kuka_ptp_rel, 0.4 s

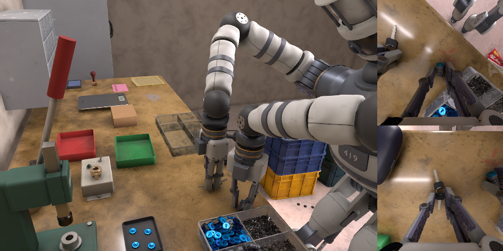R joints 151 23 42 108 -64 -53 62, 419 -131 18, 0 0 -100, 0 100 0, 21. L joints 137 6 65 99 -72 -66 124, 381 -21 19, 0 1 -100, -63 78 0, 23. Torso joints 341. Camera 694 448 501, -30 -85 -44, -95 32 3

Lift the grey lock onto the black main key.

R: GRIP(16.2)
L: PTP_REL {A1 -0.04, A2 0.59, A3 -0.25, A4 -0.39, A5 0.15, A6 -0.05, A7 -1.06}
L: GRIP(0.0)
